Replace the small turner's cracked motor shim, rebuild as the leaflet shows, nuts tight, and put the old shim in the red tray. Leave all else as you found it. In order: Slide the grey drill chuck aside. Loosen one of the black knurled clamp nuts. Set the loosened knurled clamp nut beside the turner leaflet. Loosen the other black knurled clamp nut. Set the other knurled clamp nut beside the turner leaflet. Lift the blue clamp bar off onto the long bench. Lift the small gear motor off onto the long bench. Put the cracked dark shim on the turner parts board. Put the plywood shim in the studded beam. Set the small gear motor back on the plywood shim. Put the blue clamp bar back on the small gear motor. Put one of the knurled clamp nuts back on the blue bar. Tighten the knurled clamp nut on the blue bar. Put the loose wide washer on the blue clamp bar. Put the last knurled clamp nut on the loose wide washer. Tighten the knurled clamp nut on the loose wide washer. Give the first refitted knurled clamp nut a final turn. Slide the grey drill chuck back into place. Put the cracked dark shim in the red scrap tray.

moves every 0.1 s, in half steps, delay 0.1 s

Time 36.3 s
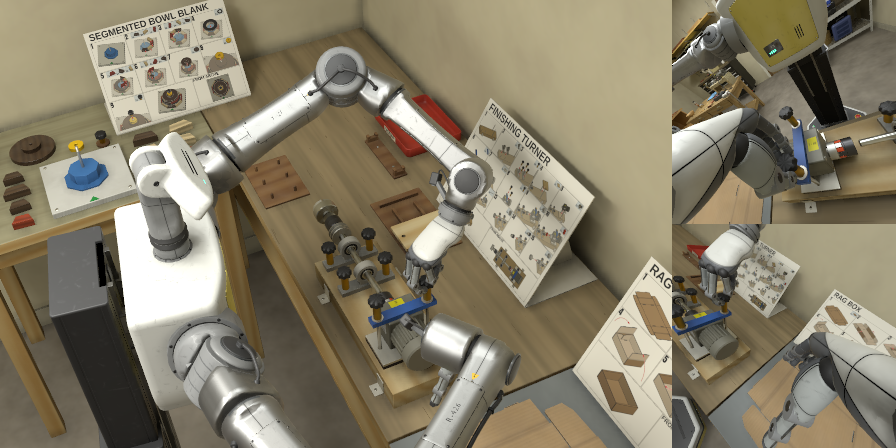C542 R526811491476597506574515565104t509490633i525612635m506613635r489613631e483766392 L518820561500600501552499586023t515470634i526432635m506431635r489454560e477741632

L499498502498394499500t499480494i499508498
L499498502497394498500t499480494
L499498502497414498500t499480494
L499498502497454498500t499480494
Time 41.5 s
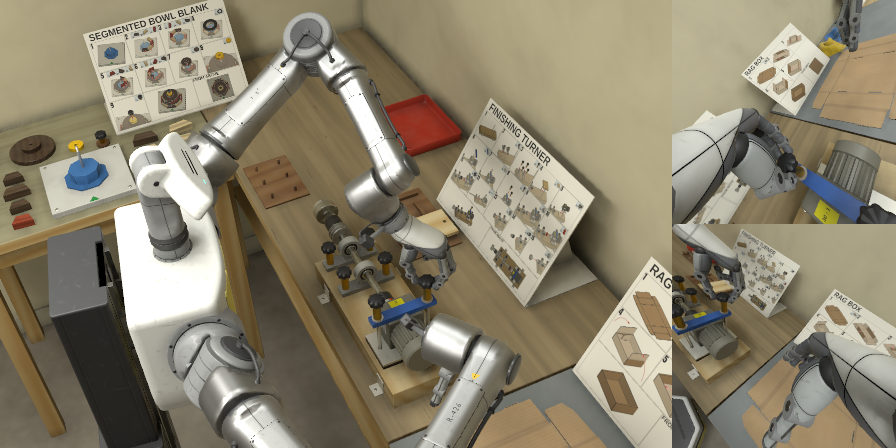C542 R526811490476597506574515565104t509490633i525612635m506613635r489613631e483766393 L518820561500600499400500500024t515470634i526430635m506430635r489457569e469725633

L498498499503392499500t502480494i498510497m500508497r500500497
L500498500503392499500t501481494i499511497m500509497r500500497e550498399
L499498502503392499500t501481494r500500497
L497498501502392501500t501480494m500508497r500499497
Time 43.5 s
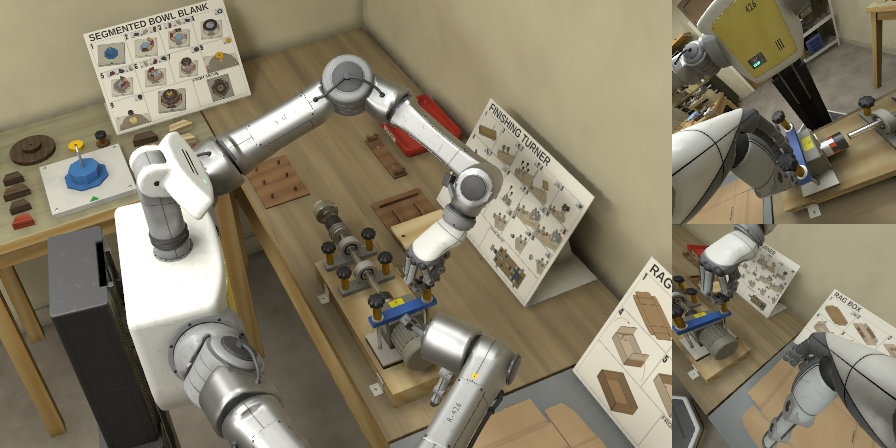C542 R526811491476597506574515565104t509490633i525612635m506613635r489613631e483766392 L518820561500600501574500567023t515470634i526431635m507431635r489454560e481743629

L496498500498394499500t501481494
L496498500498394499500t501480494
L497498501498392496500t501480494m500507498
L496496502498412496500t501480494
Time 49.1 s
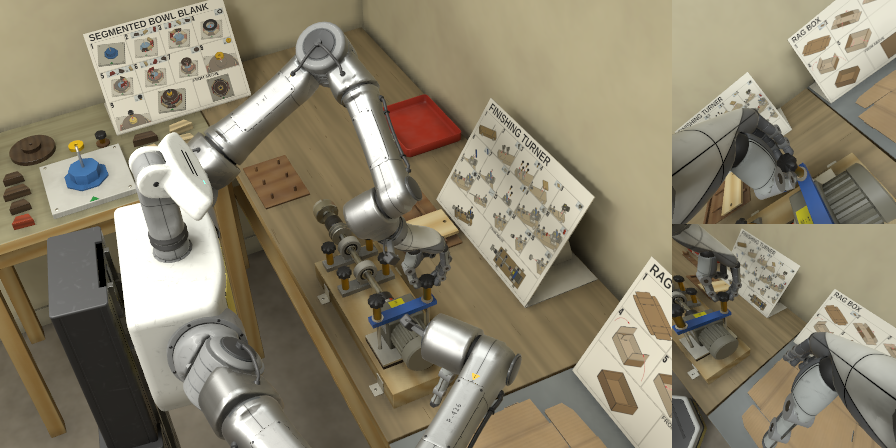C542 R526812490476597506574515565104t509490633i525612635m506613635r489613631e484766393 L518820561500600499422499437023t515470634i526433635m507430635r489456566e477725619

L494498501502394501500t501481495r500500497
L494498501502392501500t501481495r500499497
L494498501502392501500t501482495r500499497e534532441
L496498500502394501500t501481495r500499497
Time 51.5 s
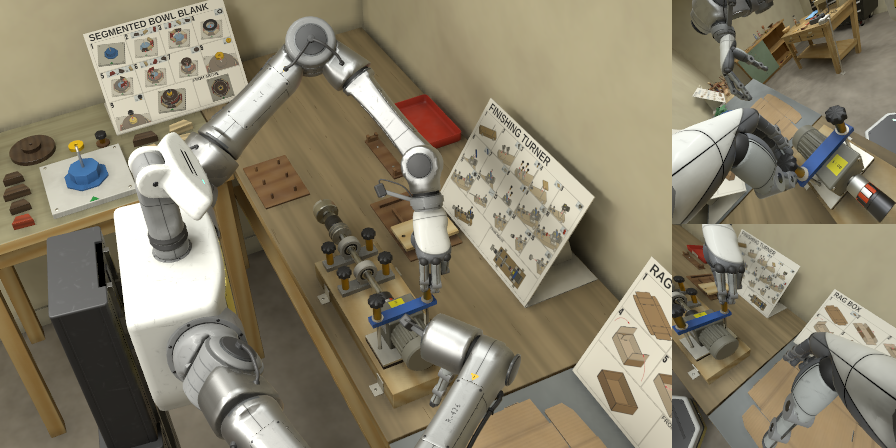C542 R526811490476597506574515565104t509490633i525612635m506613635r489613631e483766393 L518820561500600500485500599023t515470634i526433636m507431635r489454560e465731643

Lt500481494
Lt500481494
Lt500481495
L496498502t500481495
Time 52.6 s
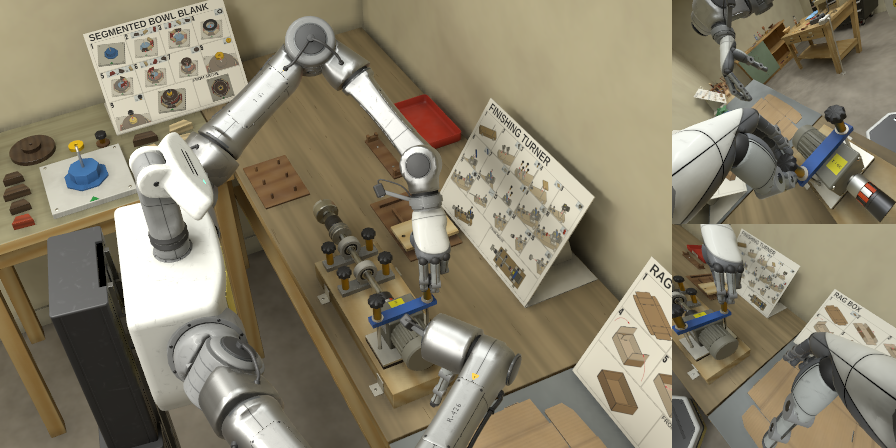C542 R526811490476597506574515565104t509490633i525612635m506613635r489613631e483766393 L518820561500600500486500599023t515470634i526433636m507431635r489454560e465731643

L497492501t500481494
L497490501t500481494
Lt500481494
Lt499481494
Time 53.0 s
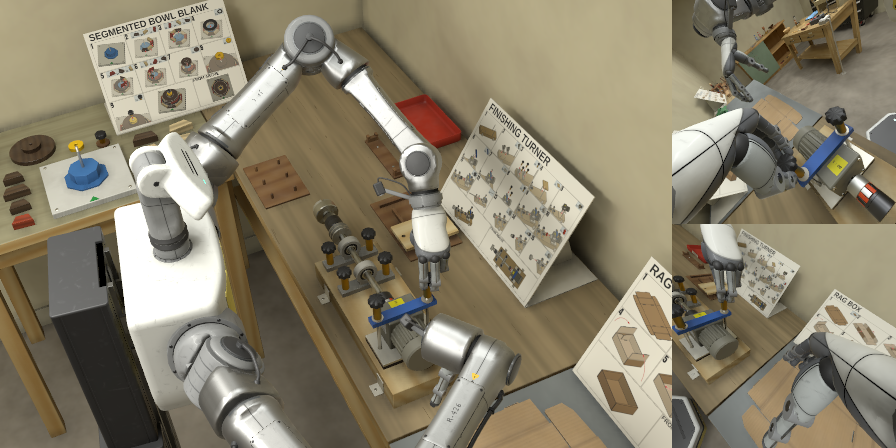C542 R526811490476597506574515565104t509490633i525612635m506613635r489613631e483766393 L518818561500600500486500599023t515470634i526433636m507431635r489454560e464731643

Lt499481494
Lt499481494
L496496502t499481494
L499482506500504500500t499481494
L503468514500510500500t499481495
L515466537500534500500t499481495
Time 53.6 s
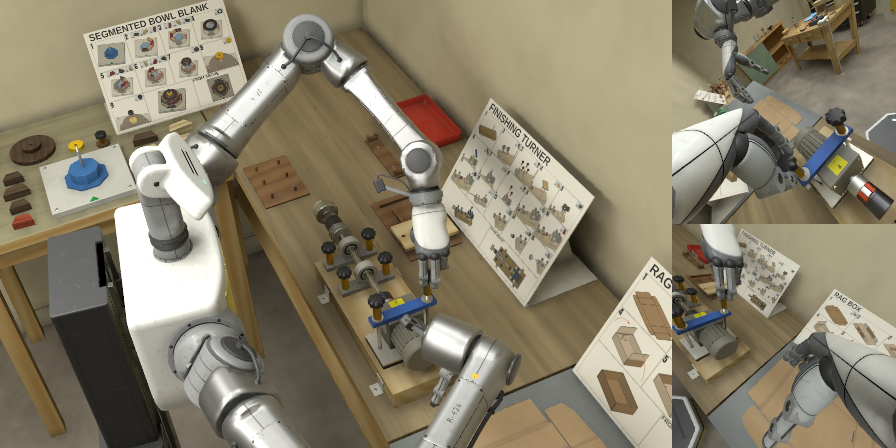C542 R526811490476597506574515565104t509490633i525612635m506613635r489613631e483766393 L518815562500600500489500599023t515470634i526433636m507431635r489454560e463730643

L528474566500562500500t499481494
L539486590500582500500t499481494
L543494599502590501500t499481494e553550471
L542498601502592501500t499481494e561544453
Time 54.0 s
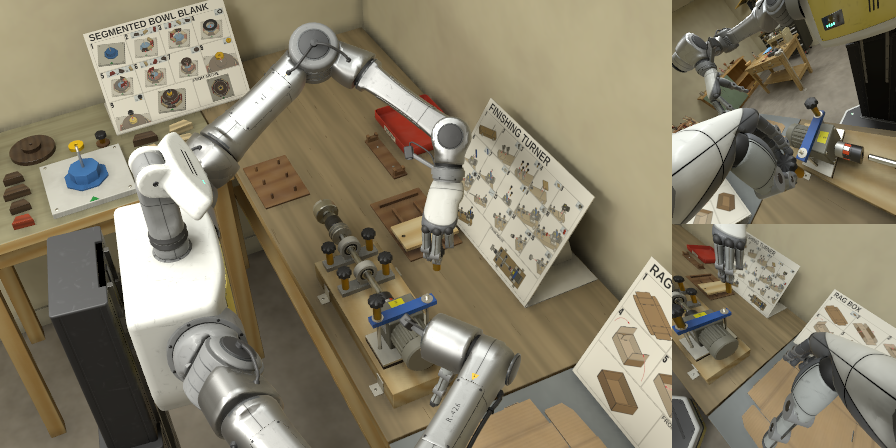C542 R526811491476597506574515565104t509490633i525612635m506613635r489613631e483766393 L527811581501600499548500588023t515470634i526433636m507431635r489454560e469739643

L543498599502592501500t499481494e564542441
L543500599503594502500t499481494e564542429
L542500601504594500500t499481494e561540427
L541502598504594500500t499481494e555538426
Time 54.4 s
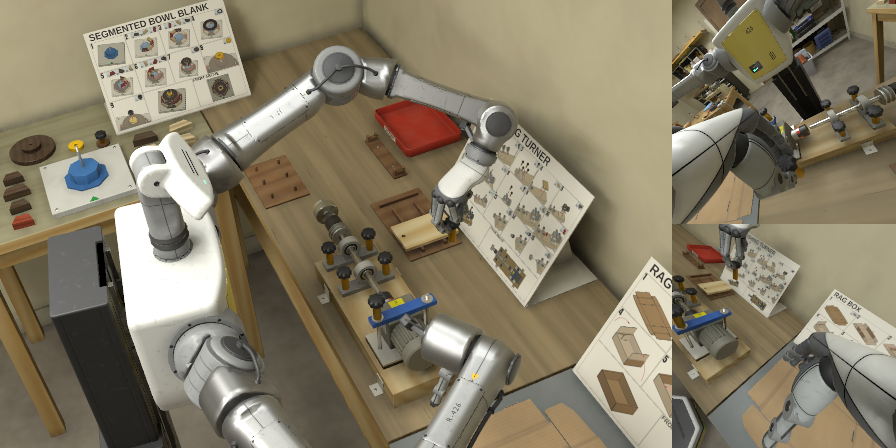C542 R526811490476597506574515565104t509490633i525612635m506613635r489613631e483766392 L536812599501600498589500546023t515470634i526433636m507431635r489454560e480746632

L539506597504592500500t499481494e548530426
L533524584504592500500t499481494e538524434
L526544568506594499500t499481494
L518570551506594499500t499481495
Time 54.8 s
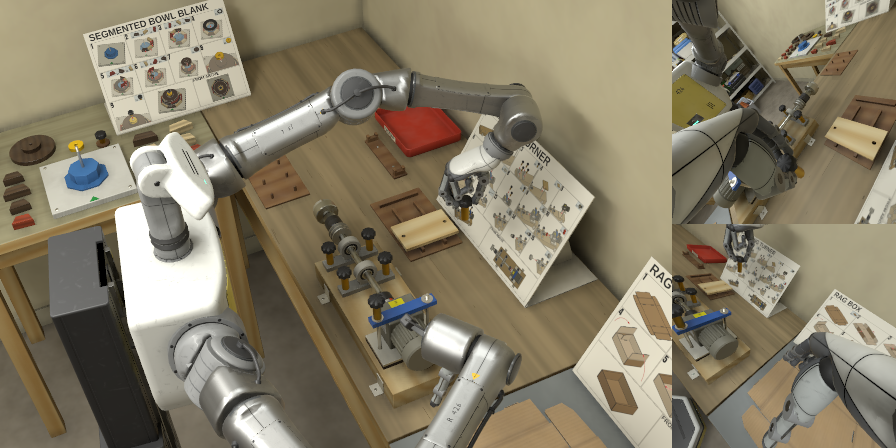C542 R526812490476597506574515565104t509490633i525612635m506613635r489613631e483766393 L543817616500600498598500482023t515470634i526433636m507431635r489454560e487751621

L514590539506594499500t499481495
L511602532504594498500t498481494
L510602530501594498500t498481494i499509497
L508594526501586498500t498481494
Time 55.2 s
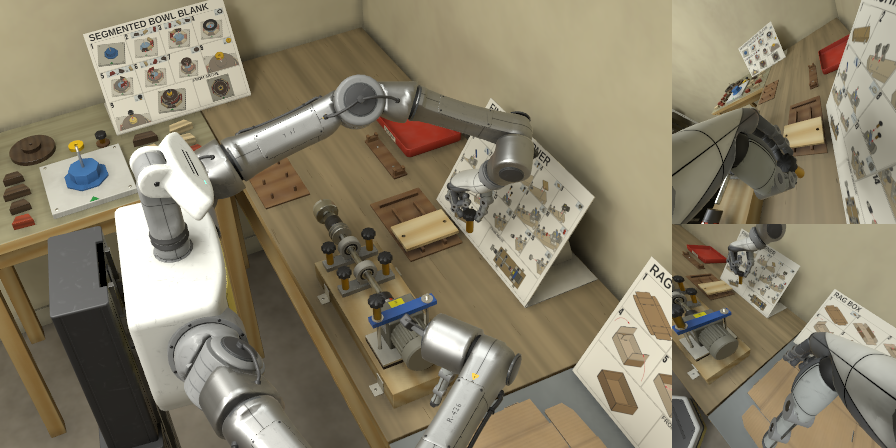C542 R526811490476597506574515565104t509490633i525612635m506613635r489613631e483766392 L547837623499600499566500424023t515470634i526433635m507431635r489454560e487752622

L505584522501574498500t498481494
L503566514501552498500t498481494
L499548509501528498500t498481494
L498538503t498481494
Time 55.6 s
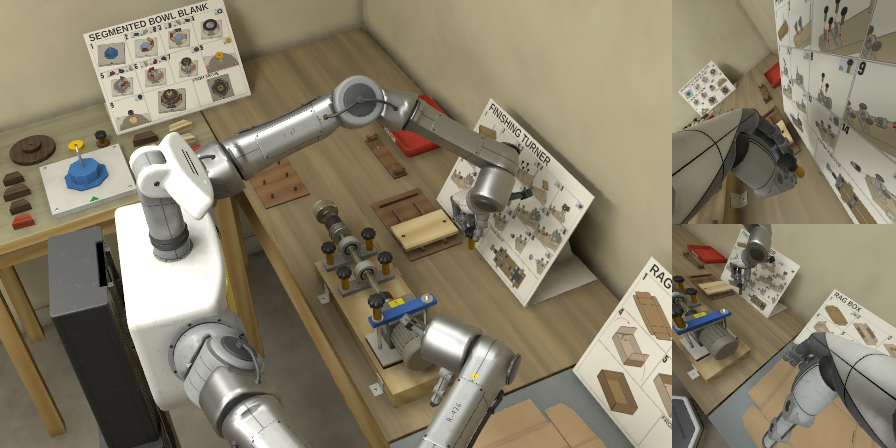C542 R526811490476597506574515565104t509490633i525612635m506613635r489613631e483766392 L548852627499600500532500405023t515470634i526433635m507431635r489454560e487755624

L497536501t498481494
L497534501t498481494e507538500
L496530502t498481494e505538503
L498518503t498481494e502524501
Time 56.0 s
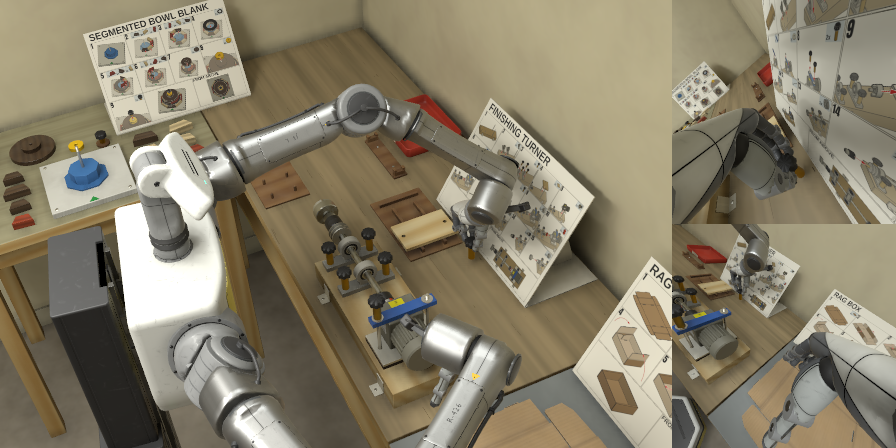C542 R526812490476597506574515565104t509490633i525612635m507613635r489613631e483766392 L548859627499600500532500405023t515470634i526433635m507431635r489454560e487761624

L497506501t498481494
Lt498481494
Lt498481494
Lt498481494
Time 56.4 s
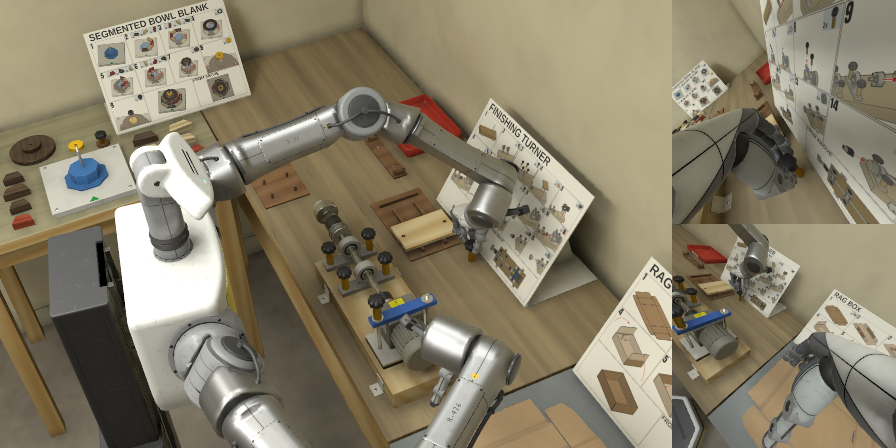C542 R526811490476597506574515565104t509490633i525612635m506613635r489613631e483766392 L548860627500600500532500405023t515470633i526433635m507431635r489454560e488762624

Lt498481494
Lt499489498i499505499m500506498
L497498501500502500500t500499500i500501500m500501500
Lt500501500i500499500m500499500
hold
Li500499500m500499500
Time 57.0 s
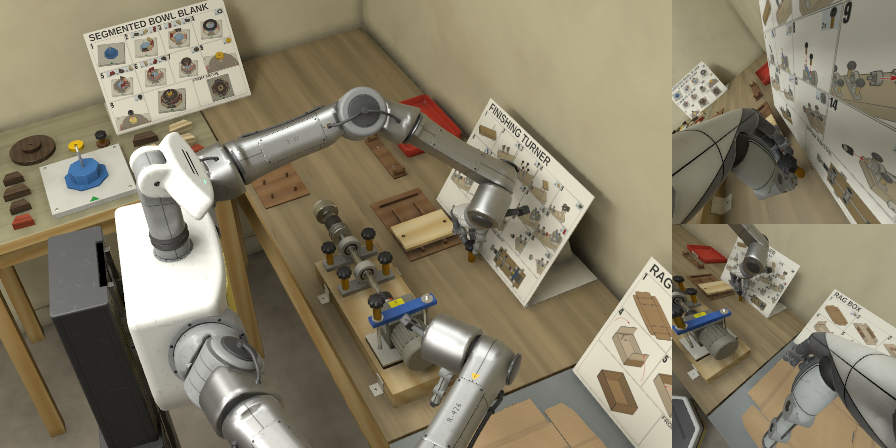C542 R526811490476597506574515565104t509490633i525612635m506613635r489613631e483766392 L548860626499600500531500405026t515473634i526432636m507429636r489454560e488761624

Lt500500499i500499500m500499500
L496490502t499504500i500495500m500495500
L496472502t499509500i500489499m500491499r500502505
L497460501i499489500m500491500
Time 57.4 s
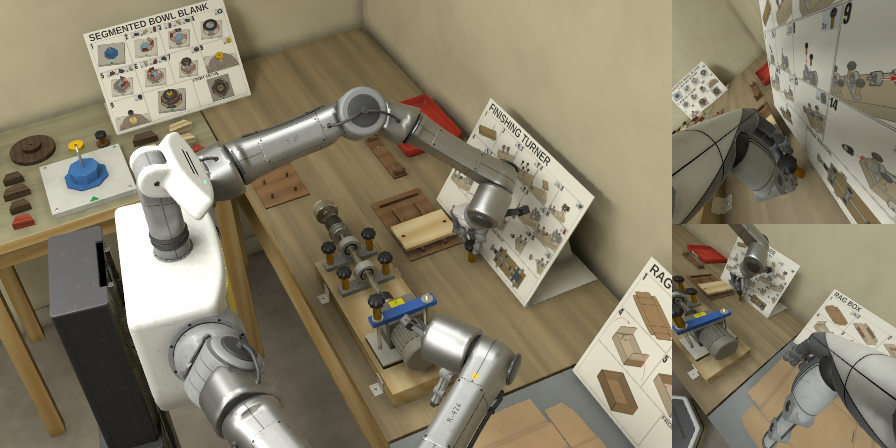C542 R526812490476597506574515565104t509490633i525612635m506613635r489613631e483766392 L548858627500600500531500405032t514475634i526428636m507426636r489454560e487760625

L497458501m500494500r500501507
L497468501t500501500r500501506
L497482501r500501505
Lr500501503
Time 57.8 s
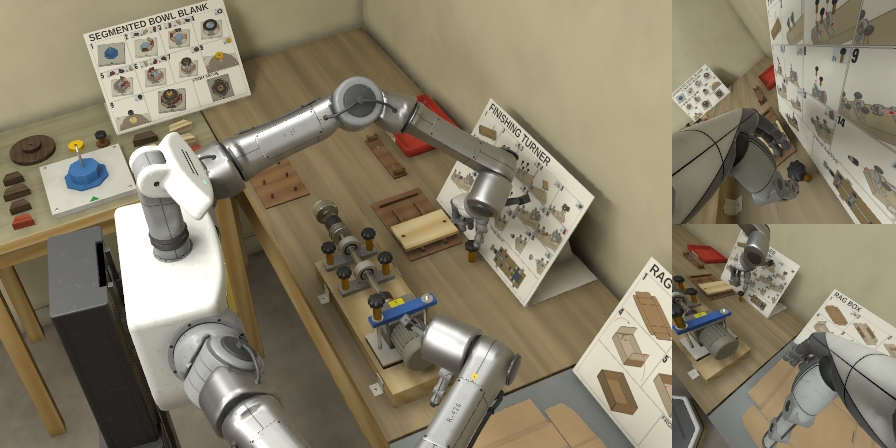C542 R526811490476597506574515565104t509490633i525612635m506613635r489613631e483766392 L548851626500600500531500405047t513481634i525419636m507418636r489456569e486756626

hold
Lr500500501
L496490500500506500500
L490470494501516498500
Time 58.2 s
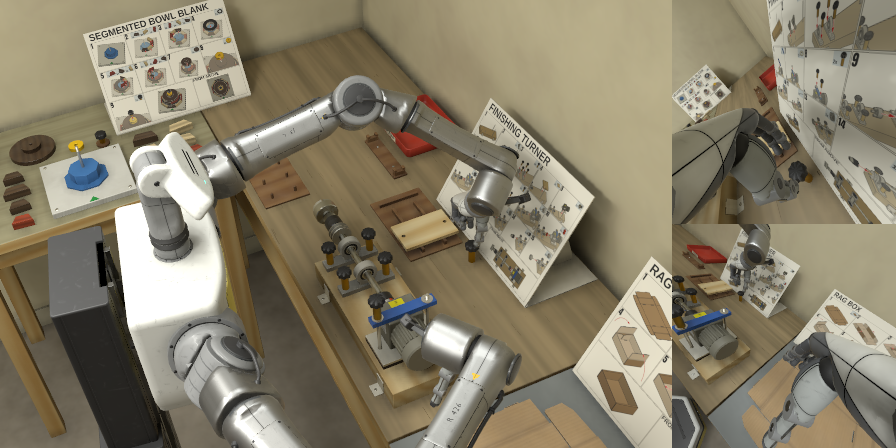C542 R526812490476597506574515565104t509490633i525612635m506613635r489613631e483766392 L548850626499600500528500404047t513481634i525419636m507418636r489457571e486755626

L485444486501530498500
L480418479500542500500
L479402473499552502500
L476394471499556502500
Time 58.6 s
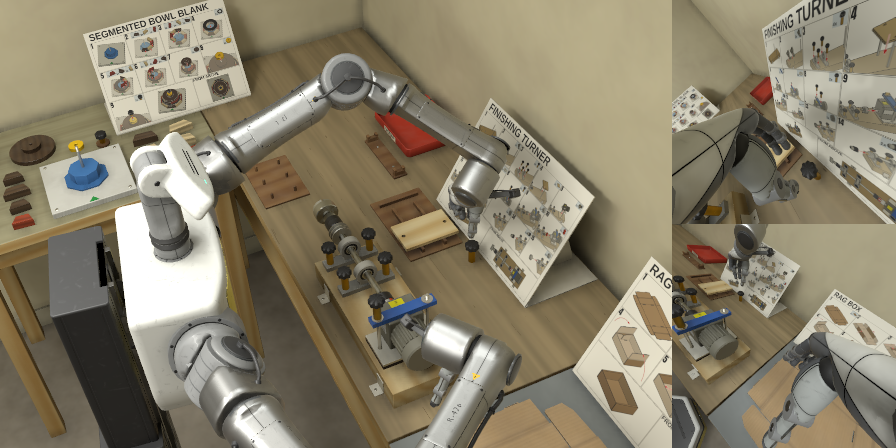C542 R526811490476597506574515565104t509490633i525612635m506613635r489613631e483766392 L545835622500600500501500400047t513481634i525419636m507418636r489457571e479739630

L474394470500560500500e443414521
L471396466500562500500e437420522
L463412454499562502500e439434523
L450440436499564502500e444450522
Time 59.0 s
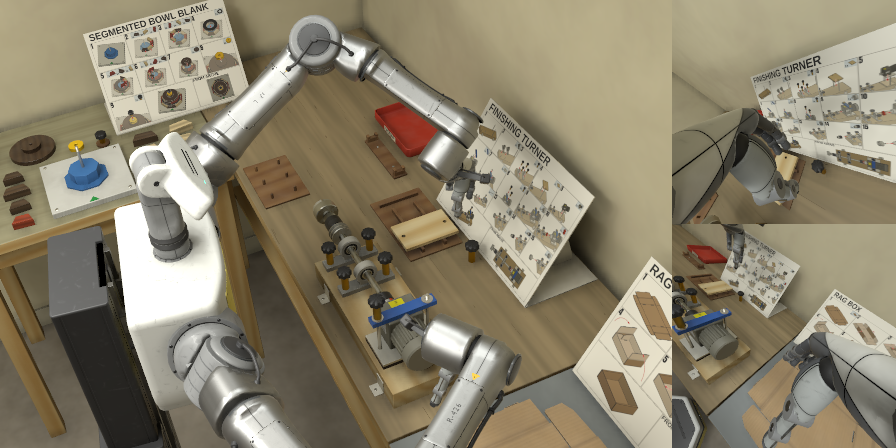C542 R526811490476597506574515565104t509490633i525612635m507613635r489613631e483766392 L539815614500600501458501409047t513481634i525419636m507418636r489457571e465722635

L440468421499564502500
L436488414499560502500
L433496410497558501500
L432502409497558501500
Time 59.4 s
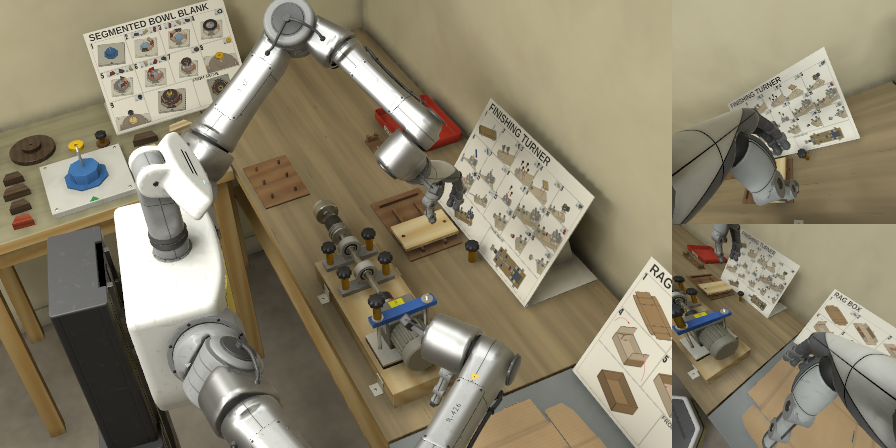C542 R526811490476597506574515565104t509490633i525612635m506613635r489613631e483766393 L526811596500600501422501437047t513481634i525419636m507418636r489457571e457715637

L431502411499558502500e488486497
L432502412499558502500e494486491
L433502410497558501500
L433502410497558501500
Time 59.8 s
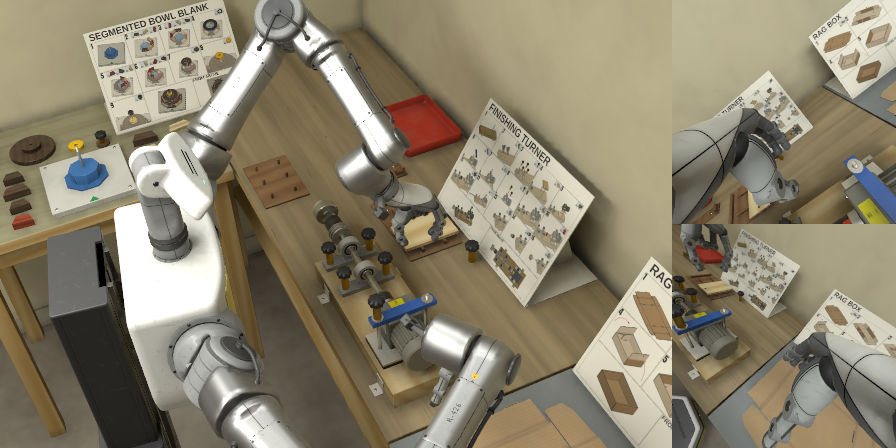C542 R526811490476597506574515565104t509490633i525612635m506613635r489613631e483766393 L512811578501600501403501475047t513481634i525419636m507418636r489457571e455712636

L433504410499558502500
L433504410499558502500e513494480
L436504414496556502500e514496478
L440504421496552502500
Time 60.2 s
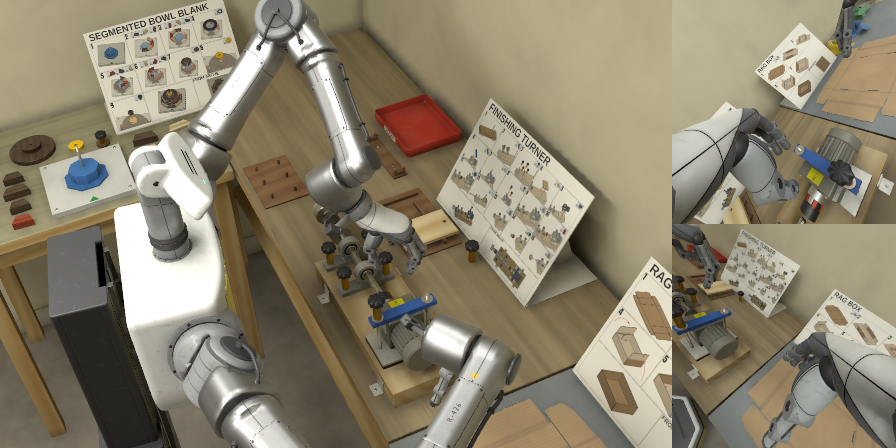C542 R526811490476597506574515565104t509490633i525612635m506613635r489613631e484766393 L497812557500600501402500522047t513481634i525419636m507418636r489457571e457710632

L453512439497542501500
L472526462497524501500
L487538483499510502500
L494540494
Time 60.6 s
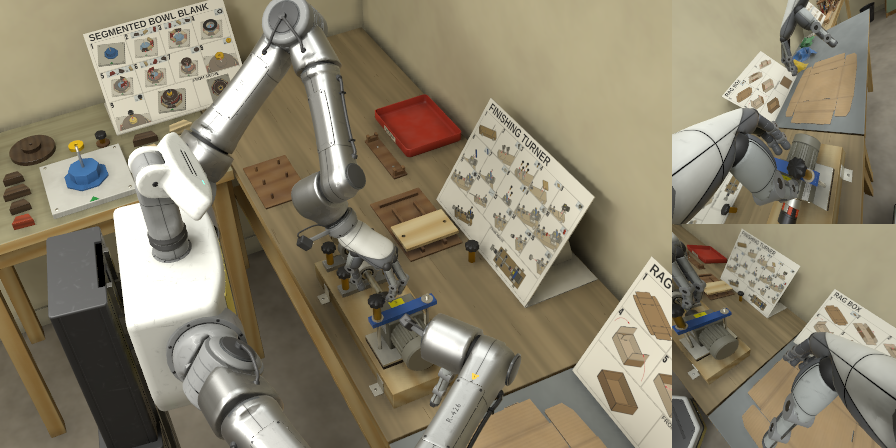C542 R526811490476597506574515565104t509490633i525612635m507613635r489613631e484766393 L492818550500600501407500538047t513481634i525419636m507418636r489457571e463713628

L497530501t500497501i500504500m500504500
L497514501t501495501i500506500m500506500
Li500506500m500506500
Lt501495500i500506500m500506500
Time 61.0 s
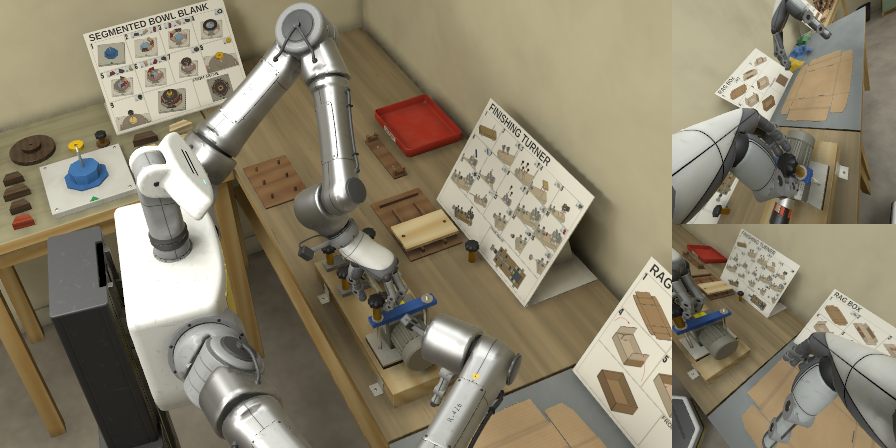C542 R526811490476597506574515565104t509490633i525612635m506613635r489613631e484766393 L492821549500600500407500538037t514477635i525424636m507423636r489457571e466716627

Lt501495500i500506500m500506500
Lt501495500i500506500m500506500
Lt501495500i500506500m500506500
Lt500499500i500506500m500501500
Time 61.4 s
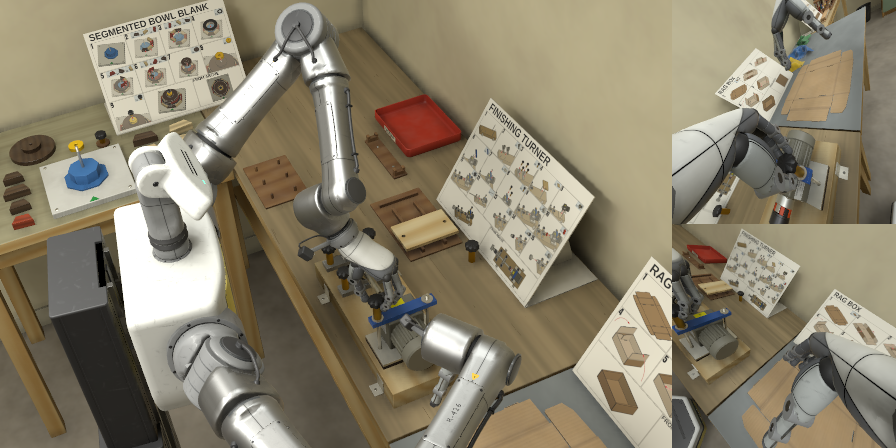C542 R526811490476597506574515565104t509490633i525612635m507613635r489613631e484766393 L492821549500600500407500537026t515473635i526431636m507430636r489457571e466716627

Lt501485496i499507498m499507497r500500499
L496500502t503470489i498514494m499514493r500500497
Lt505457481i497520491m499520490
Lt505459482r500500497
Lt505459482i496522492m499520491r500500497
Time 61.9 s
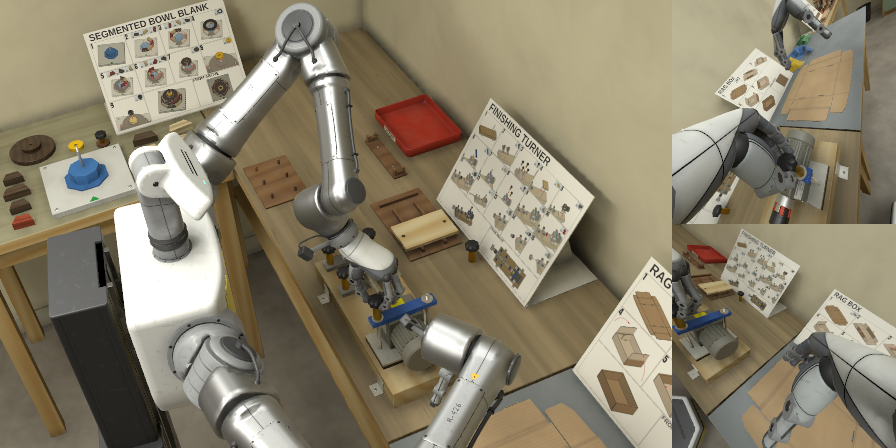C542 R526811490476597506574515565104t509490633i525612635m506613635r489613631e484766393 L492821550500600500407500537022t515470634i526432635m507431635r489457568e466716627

Lt505460482r500500497
Lt505460482r500500497
Lt505460482r500499497
Lt505460482r500499497
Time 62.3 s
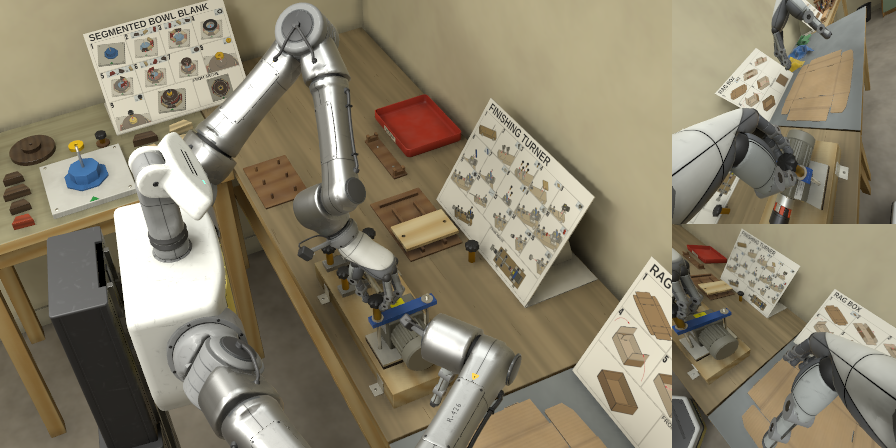C542 R526811490476597506574515565104t509490633i525612635m506613635r489613631e484766393 L492821550500600500407500537022t515470634i526432636m507431635r489456564e466716627

L497498501498498499500t505460482r500499497
L497498501498494499500t505460482r500499498
L497498501500490500500t505459482
L497498501500484500500t505460482r500498499
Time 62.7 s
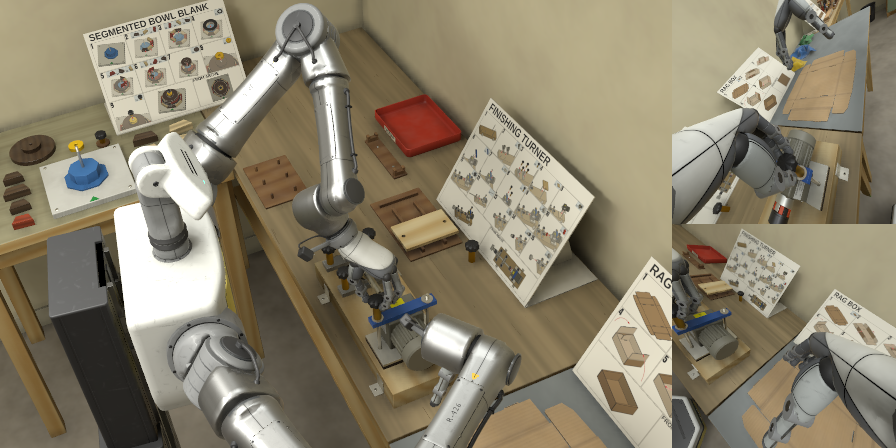C542 R526811490476597506574515565104t509490633i525612635m506613635r489613631e484766393 L492821550500600500406500534022t515470634i526432636m507431635r489455561e466716626

L496498502500480500500t505460481e508496479
L496498502500480500500t505459481
L496498502500482500500t505460482m498521490
L496498502500486500500t505460482
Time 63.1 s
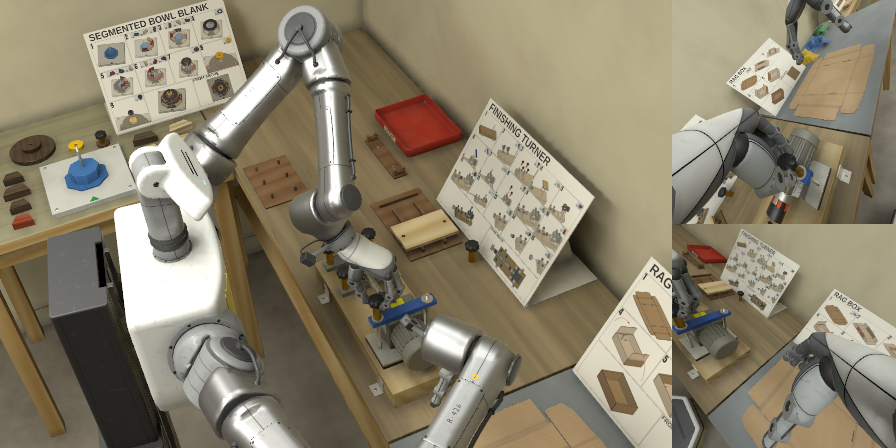C542 R526811490476597506574515565104t509490633i525612635m506613635r489613631e484766393 L492821549500600500402500520021t515469634i526433636m508430635r489453560e468715623

L496498502500484500500t505460482
L496498502500474500500t505460482
L496498502500462500500t505460482
L496500502502454501500t505460482
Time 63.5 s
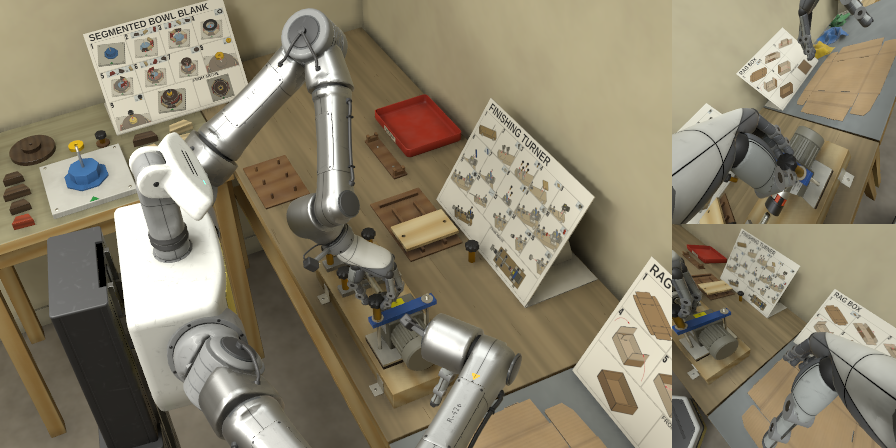C542 R526811490476597506574515565104t509490633i525612635m507613635r489613631e484766393 L492821549500600499400500504021t515469634i526433636m508430635r489453560e470715618

L496500502502448501500t505460482e522496441
L495498504500440500500t505460482
L495498504501446498500t505460482i496521491
L495498504503470499500t505460482
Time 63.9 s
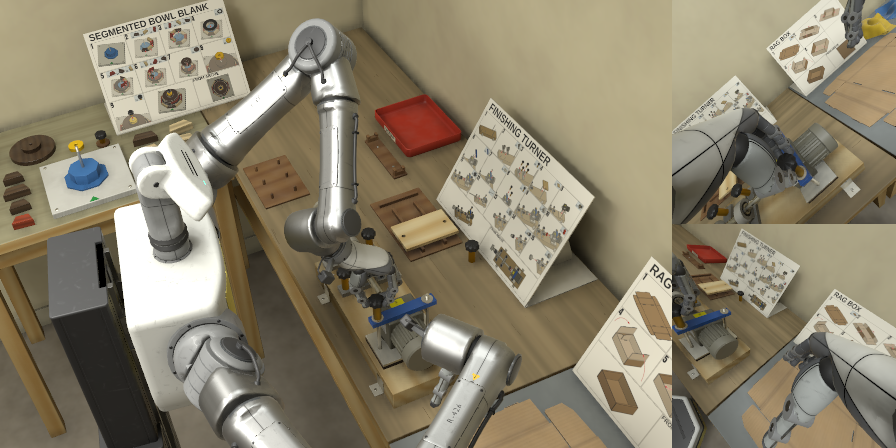C542 R526812490476597506574515565104t509490633i525612635m506613635r489613631e484766393 L492821549500600500407500464022t515469634i526433636m508430635r489453560e475715607

L495498504502490501500t505460482
Lt505460482
Lt505460482
L495498504500490500500t504465486i496518493m498518492
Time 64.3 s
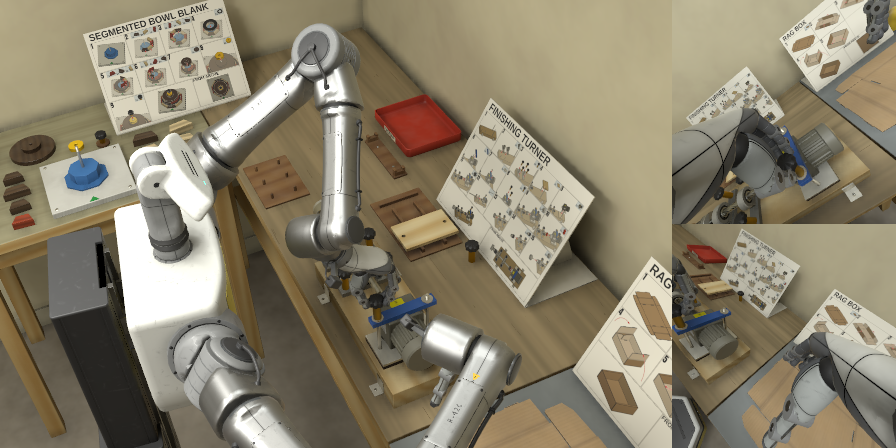C542 R526812490476597506574515565104t509490633i525612635m506613635r489613631e484766393 L492821549500600500408500461022t515469634i526433636m507430635r489453560e475715605

L495498504500468500500t503470489i497516494m498516494
L495500504500442500500t503473490i497515494m499515494
L495500504500418500500t502475491i498514495m500514494e521514447
L495500504500400500500t502476492i497513495m500513494
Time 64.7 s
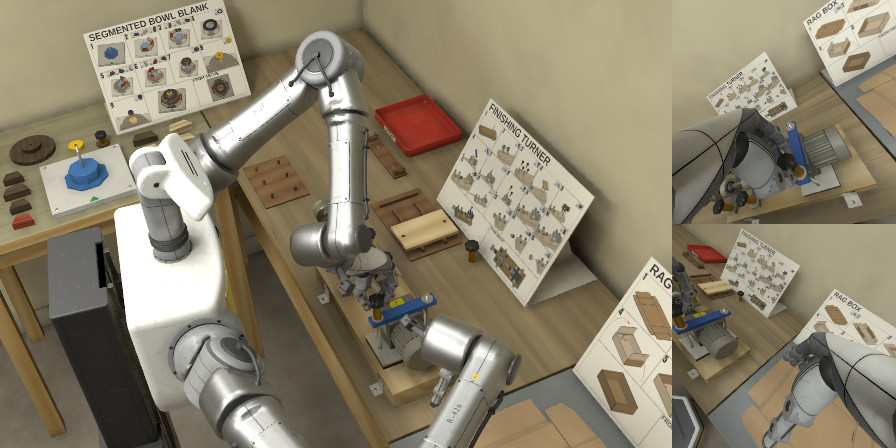C542 R526812490476597506574515565104t509490633i525612635m506613635r489613631e484766393 L492821549500600500436500424022t515470634i526432635m507430635r489453560e478717597

L495498504500394500500t502477493i498513496m499512495
L495498504499394502500t502478493i498512496e523530474
L493500503499394502500t502478493
L493500503499392502500t502479494m500511496
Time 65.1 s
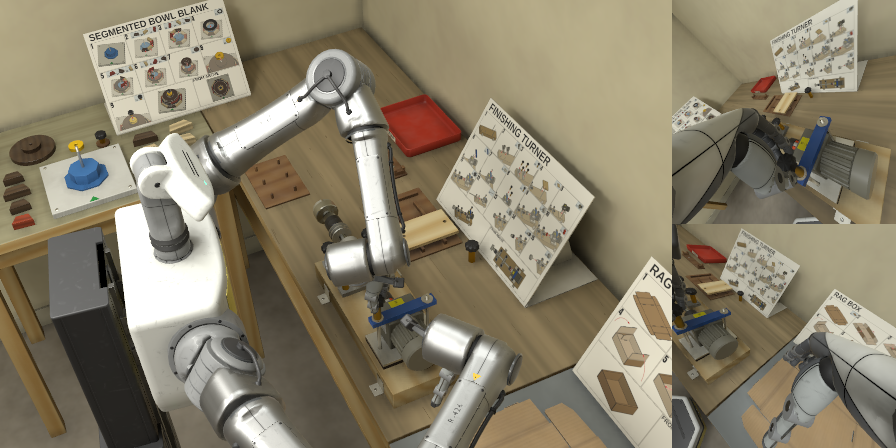C542 R526812490476597506574515565104t509490633i525612635m507613635r489613631e484766393 L492821550500600500498500400023t515470634i527433635m507431635r489453560e482722592

L493498503500392500500t502479494i497511496
L494498501500394500500t502479494e513530524
L493500500499394502500t502479494
L493498500497394501500t502479494i498510497m499510496
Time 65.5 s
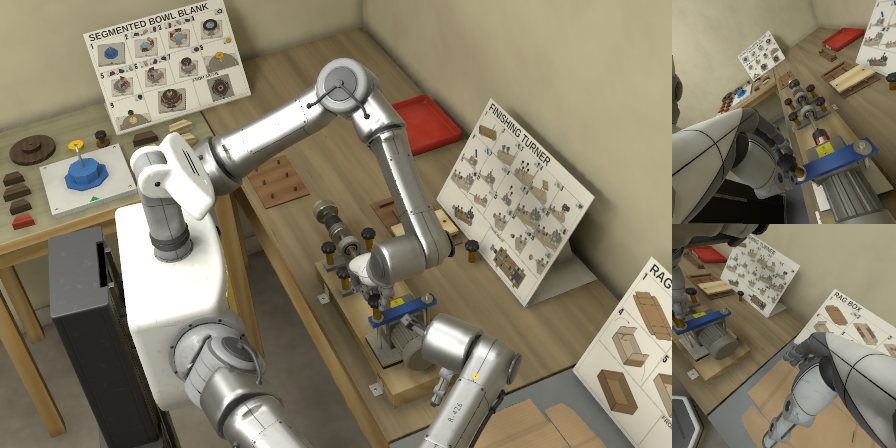C542 R526812490476597506574515565104t509490633i525612635m506613635r489613631e484766393 L492821550500600501568501427023t515471634i526433635m507431635r489453560e485728597

L496498500497394501500t502479494e498520560
L496498500498394499500t502479494
L496498500498392499500t502479494
L496498500497392501500t502479494e476506581
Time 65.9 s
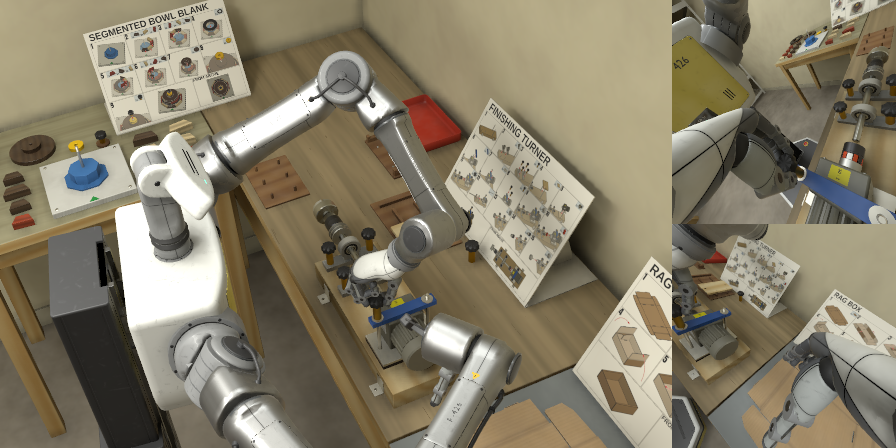C542 R526811490476597506574515565104t509490633i525612635m506613635r489613631e483766393 L492821550500600501600500496023t515471634i526433635m507431635r489453560e483730610

L496498500497394501500t502478494
L498498499498394499500t502478494
L498498499498394499500t502478494
L497498501497394498500t502478494
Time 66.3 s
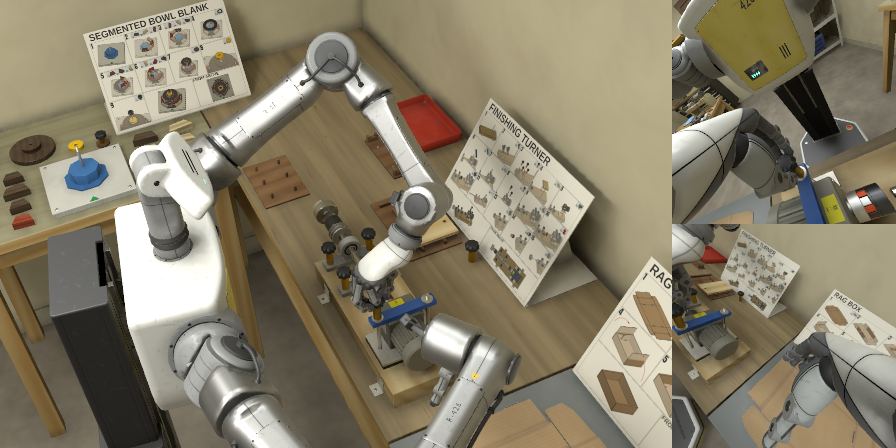C542 R526811490476597506574515565104t509490633i525612635m506613635r489613631e483766392 L492821550500600501567499574023t515471634i526433635m507431635r489453560e475728627

L497498501497394498500t502478494e442474561
L499498502498394499500t502479494
L499498502498394499500t502478494
L499498502498414499500t502479494
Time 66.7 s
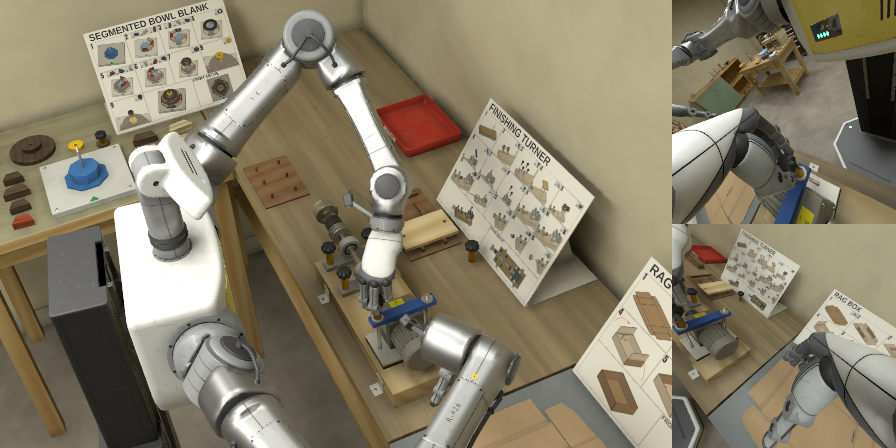C542 R526811490476597506574515565104t509490633i525612635m507613635r489613631e483766392 L492821550499600501506499600023t515471634i526433635m507431635r489453560e463721636

L499498502498454499500t502479494
Lt501479494
Lt501481495i498509497m500508497
Lt501480494i498510497m500509497
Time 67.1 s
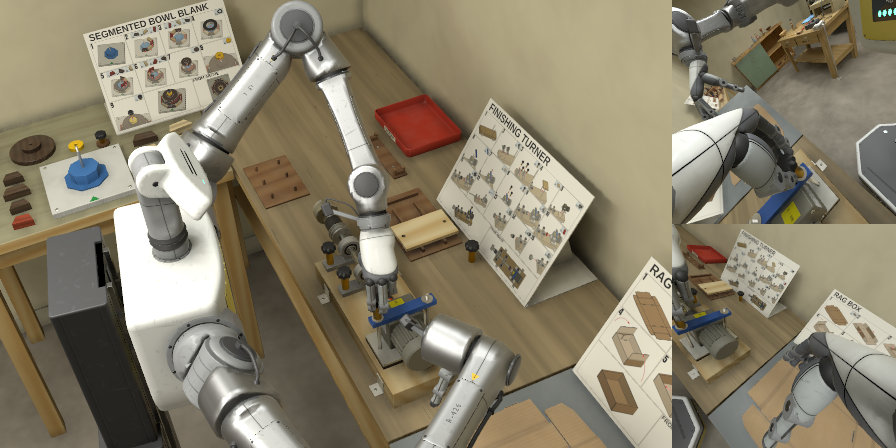C542 R526811490476597506574515565104t509490633i525612635m506613635r489613631e484766393 L492820550499600500485500599023t515471634i526433635m507431635r489453560e460718636

L498498503499500497500t501489497i499506498m500505498
L498498503501496498500t500499500i500501500m500501500
L499500502500494500500t500501500i500499500m499500500
L499500502500496500500t500501500
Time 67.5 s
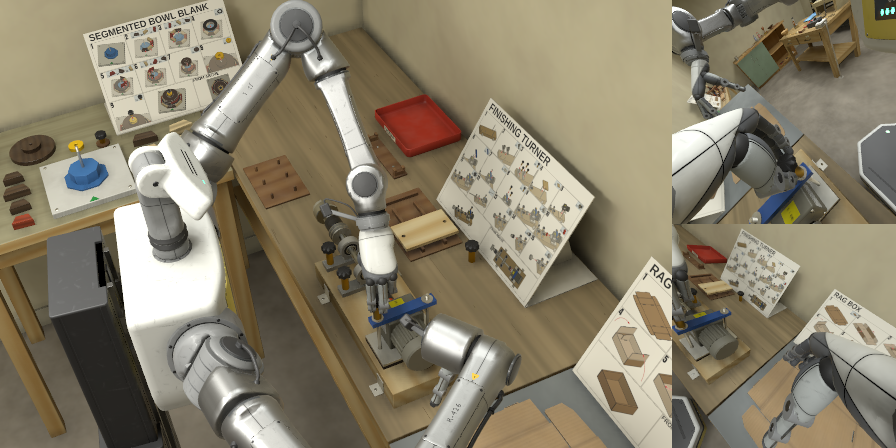C542 R526811490476597506574515565104t509490633i525612635m506613635r489613631e484766393 L492820550500600500482500598026t515472635i526431636m507429636r489453560e460717636

L498500503500502500500t500501500i500499500m500500499
L496498502501510498500m500499500
L497498501501524498500t499504500i500496500m500496500
L497500501500540500500t499506499i499490499m500491499r500502505
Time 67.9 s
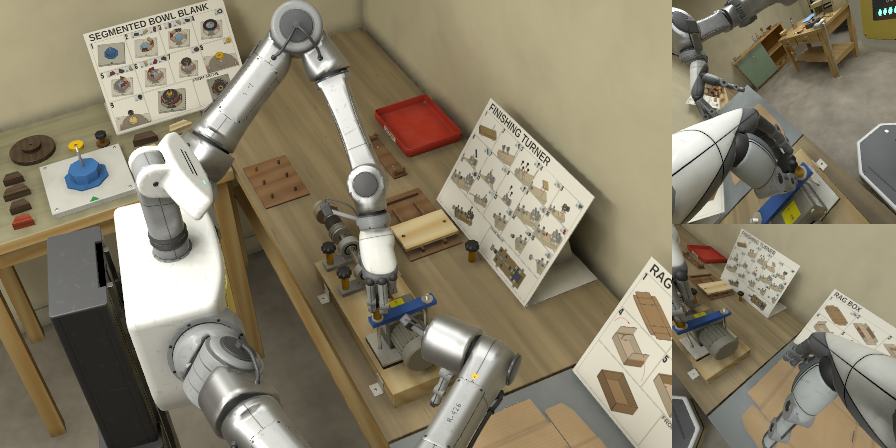C542 R526811490476597506574515565104t509490633i525612635m507613635r489613631e484766393 L492820550500600501494499600032t514475634i526428636m507426636r489453560e461718636

L499500502499562502500i499490499m500493499
L499500502500584500500t500502500i500495500m500496500r500501506
L497500501500600500500r500501506
L497498501500606500500r500501505
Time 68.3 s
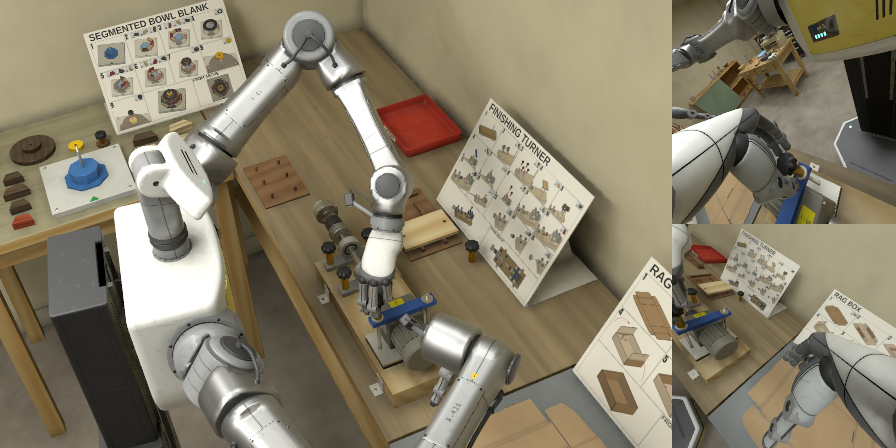C542 R526811490476597506574515565104t509490633i525612635m506613635r489613631e484766393 L492821550501600500553500585042t514478634i526421636m507420635r489456569e469726634

L497498501502606501500
L497498501502606501500
L496500500502608501500r500500501e553516413
L496500500502608501500
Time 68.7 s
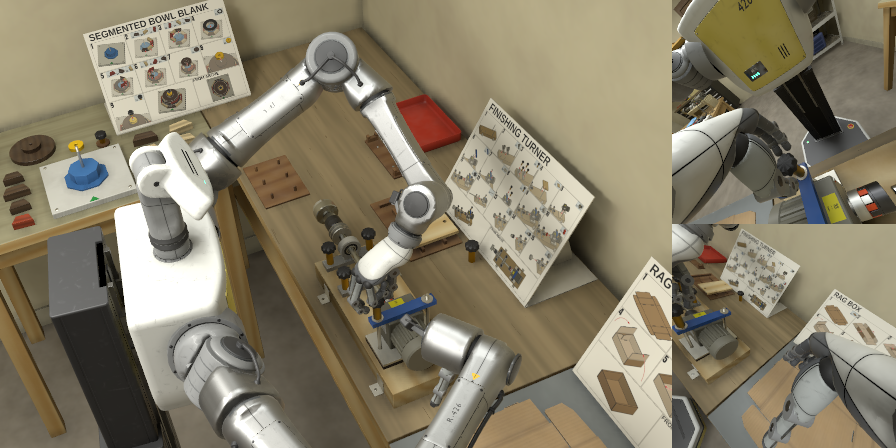C542 R526811490476597506574515565104t509490633i525612635m506613635r489613631e483766393 L492820550501600499594500533041t514478634i526421636m507420635r489456571e479731620

L497498498503608499500
L498498499503606499500e527498411
L497498501503606499500
L497498501503608499500
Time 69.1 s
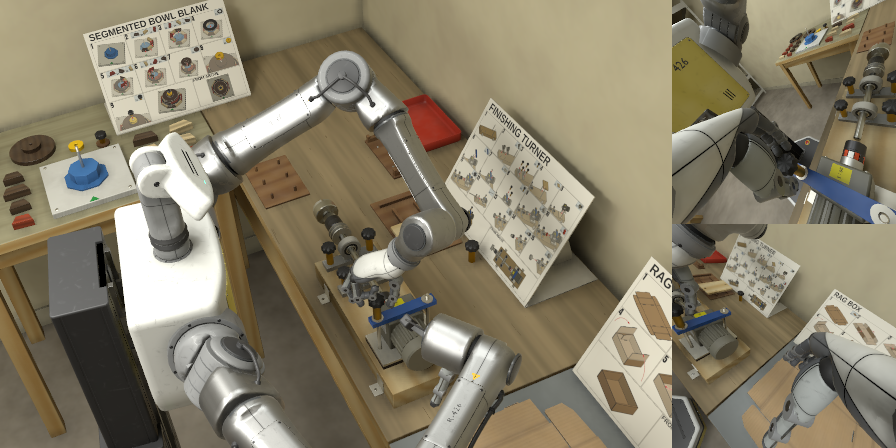C542 R526812490476597506574515565104t509490633i525612635m506613635r489613631e484766393 L492820550500600499586500450041t514478634i526421636m507420635r489456571e485730604

L497498501503608499500e505482435
L497500501503606499500
L494498501501606498500
L494498501501608498500e488472469
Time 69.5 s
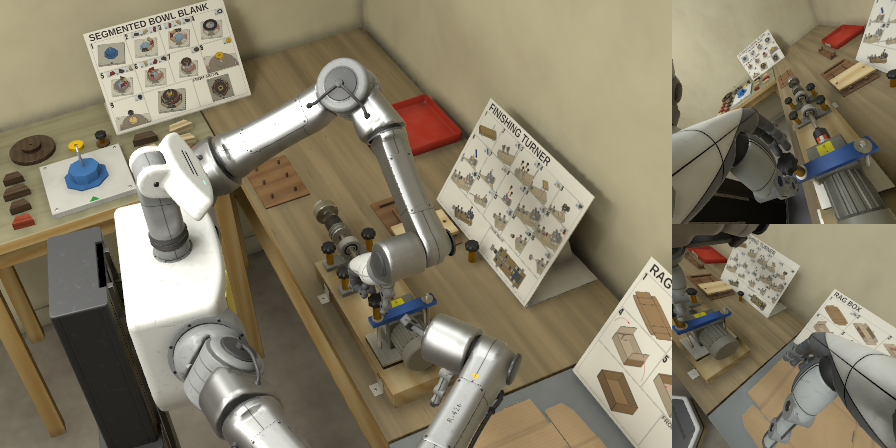C542 R526811490476597506574515565104t509490633i525612635m506613635r489613631e484766393 L492821550499600499536499407041t514478634i526421636m507420635r489456571e484727594

L497498501501608498500
L497498501501608498500
L497498501501606498500e479470511
L496498502501606498500
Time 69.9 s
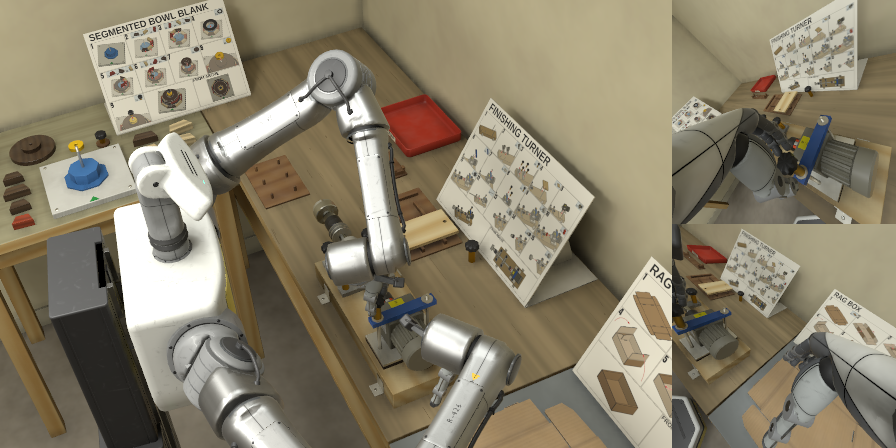C542 R526812490476597506574515565104t509490633i525612635m506613635r489613631e484766393 L492821550499600500452500412041t514478634i526421636m507420635r489456571e481720594

L494498501499608497500
L496498502498608499500e475480564
L496498502500606500500
L496498502500606500500
